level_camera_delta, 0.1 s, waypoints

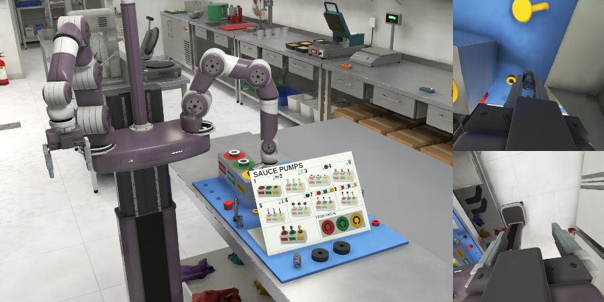R -473 579 1348, 0 100 0, -92 0 -40, 94. L 133 926 1800, 1 100 0, 40 0 -92, 26. Base. Camera 1023, -2 37 93, 100 4 0

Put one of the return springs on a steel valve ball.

R499501500500500500500 L491438536500500501492 B499500500
